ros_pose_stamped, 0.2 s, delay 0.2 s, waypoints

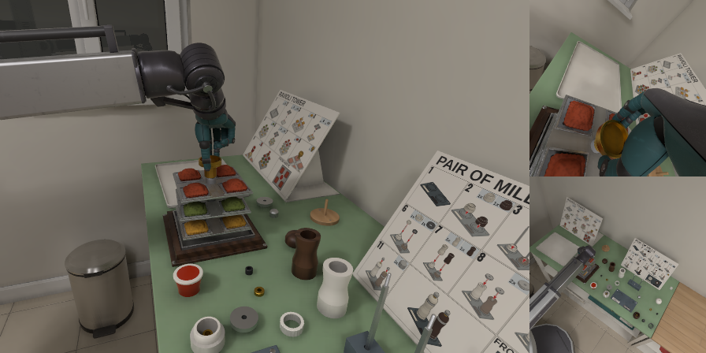R 701 312 193, 2 -3 -100, 8 100 -2, 49, tips 16 15 122, 23 80 123, 7 79 123, -9 31 79, -18 32 70. Base. Camera 780 -378 452, 6 92 -40, 100 -5 4
pose: {position: {x: 0.7009, y: 0.3116, z: 0.1928}, orientation: {x: 0.041, y: 0.999, z: -0.012, w: 0.013}}
gripper: {position: 0.0493}
thumb: {thumb_x: 0.0155, thumb_y: 0.0149, thumb_z: 0.1219}
index: {index_x: 0.0234, index_y: 0.0796, index_z: 0.1228}
middle: {middle_x: 0.0067, middle_y: 0.0787, middle_z: 0.1228}
ring: {ring_x: -0.0086, ring_y: 0.0312, ring_z: 0.0786}
little: {little_x: -0.0179, little_y: 0.0321, little_z: 0.0701}
base: {forward: 0.0000, left: 0.0000, turn_left: 0.000}

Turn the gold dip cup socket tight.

pose: {position: {x: 0.7010, y: 0.3112, z: 0.1922}, orientation: {x: 0.089, y: 0.996, z: -0.013, w: 0.012}}
gripper: {position: 0.0310}
thumb: {thumb_x: 0.0164, thumb_y: 0.0336, thumb_z: 0.1179}
index: {index_x: 0.0225, index_y: 0.0687, index_z: 0.1218}
middle: {middle_x: 0.0055, middle_y: 0.0685, middle_z: 0.1207}
ring: {ring_x: -0.0086, ring_y: 0.0301, ring_z: 0.0736}
little: {little_x: -0.0168, little_y: 0.0311, little_z: 0.0661}
base: {forward: -0.0005, left: 0.0000, turn_left: 0.000}
